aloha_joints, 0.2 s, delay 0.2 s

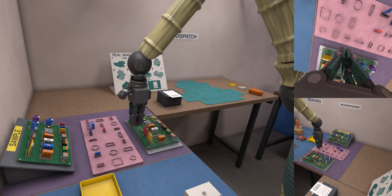R joints 151 7 -1 115 -10 -36 -21, 667 -273 94, 1 0 -100, 42 -91 0, 4. Torso joints 539. Base. Camera 651 370 448, -3 -93 -37, -100 1 6
[2.633, 0.127, -0.014, 2.006, -0.174, -0.620, -0.363, 0.03, 0.539, 0.000, 0.000, 0.000]

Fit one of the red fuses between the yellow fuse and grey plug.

[2.706, 0.220, -0.149, 2.108, -0.253, -0.575, -0.447, 0.00, 0.539, 0.000, 0.000, 0.000]
